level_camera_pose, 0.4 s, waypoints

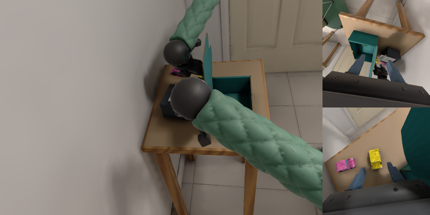R 8 686 861, 30 85 43, 82 0 -58, 62. L 7 546 512, 10 82 56, -98 0 19, 62. Camera 755, -14 69 70, 98 20 0
R502672465530585543582500442062 L502637378510582556402500519062

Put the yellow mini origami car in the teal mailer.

R505683471532585542580500440062
